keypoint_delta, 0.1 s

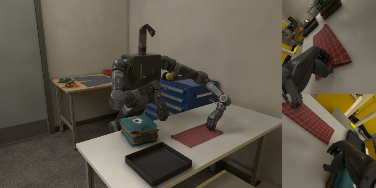R 153 575 1360, -9 99 12, 58 14 -80, 43, tips 15 18 124, 21 76 125, 4 76 125, -13 76 122, -28 78 109. L 522 668 1401, -3 100 -2, 80 3 59, 22, tips 16 -33 122, 21 -68 124, 4 -71 124, -13 -71 122, -28 -73 109. Base. Camera 1482, 0 29 96, 100 -2 0

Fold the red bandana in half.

R500500500503500496497499503t500500500i500500500m500500500r500499500l500499500 L497500499488500492513501510t501490497i499508498m500506499r500505500l500505500 B500500500
